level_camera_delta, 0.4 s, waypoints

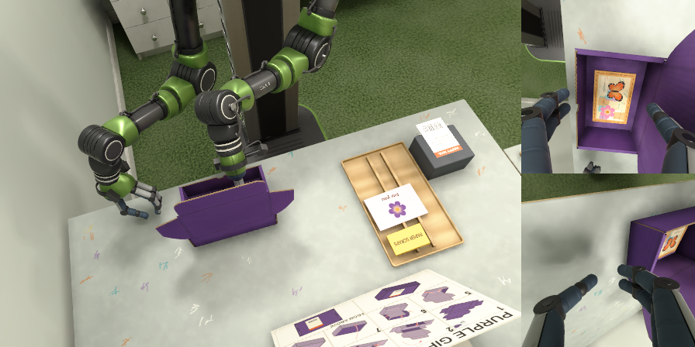R -366 903 383, 49 84 -24, 87 -42 26, 28, tips 0 -24 145, 12 21 146, -12 22 147. L -122 847 430, -1 100 2, 27 2 -96, 108, tips 0 63 145, 12 -62 147, -12 -61 147. Base. Camera 974, -7 88 47, 100 8 0

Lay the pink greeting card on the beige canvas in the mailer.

R500500500500500500501t500500500i500500500m500500500 L653482550503497500501t500499500i500500500m500500499 B500500500
